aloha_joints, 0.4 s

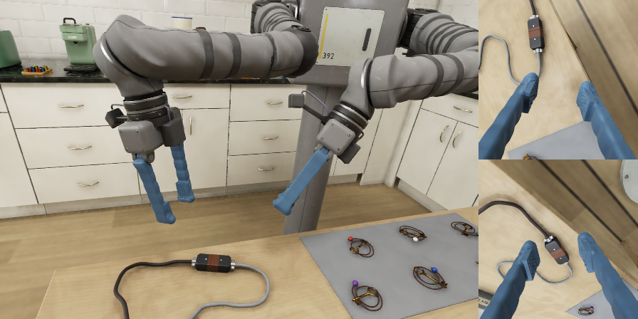R joints 80 -9 83 67 -27 -124 -82, 617 -427 909, 4 20 -98, -93 36 4, 48. L joints 81 -2 -92 66 -114 62 -61, 594 -227 913, 18 -50 -84, -88 29 -37, 48. Camera 1014 -329 1200, -90 2 -44, 0 100 6
[1.410, -0.036, -1.601, 1.158, -1.986, 1.074, -1.068, 0.39, 1.388, -0.159, 1.445, 1.173, -0.465, -2.161, -1.431, 0.39]

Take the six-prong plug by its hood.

[1.313, -0.193, -1.588, 0.957, -2.173, 0.942, -0.618, 0.39, 1.335, -0.133, 1.419, 0.988, -0.404, -2.116, -1.563, 0.39]
